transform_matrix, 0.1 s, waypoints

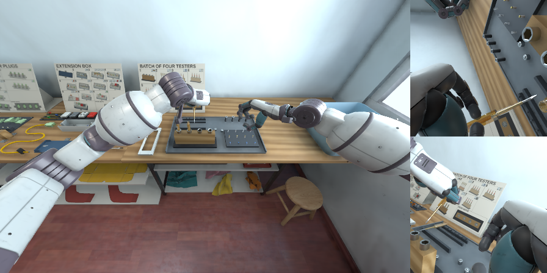R 728 -170 143, 14 52 -84, 84 39 38, 10, tips 24 37 133, 26 80 135, 8 54 93. L 835 55 183, 75 32 -58, -33 94 10, 0, tips 24 -42 133, 28 -70 136, 9 -56 79. Base. Head 0 45. Camera 231 0 545, 71 0 -71, 0 -100 0
right matrix: -0.530 0.836 0.141 0.728 0.757 0.392 0.523 -0.170 0.382 0.384 -0.841 0.143; gripper: 0.010; thumb: 0.024 0.037 0.133; index: 0.026 0.080 0.135; middle: 0.008 0.054 0.093
left matrix: -0.579 -0.328 0.747 0.835 -0.117 0.939 0.322 0.055 -0.807 0.099 -0.582 0.183; gripper: 0.000; thumb: 0.024 -0.042 0.133; index: 0.028 -0.070 0.136; middle: 0.009 -0.056 0.079
base: 0.000 0.000 0.000
head: 0.000 0.786

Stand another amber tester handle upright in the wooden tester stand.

right matrix: -0.522 0.841 0.143 0.728 0.765 0.387 0.516 -0.170 0.378 0.378 -0.845 0.143; middle: 0.008 0.054 0.092
left matrix: -0.325 -0.411 0.852 0.796 -0.118 0.911 0.395 0.041 -0.938 0.028 -0.345 0.211; thumb: 0.025 -0.050 0.130; index: 0.029 -0.063 0.132
head: -0.007 0.786
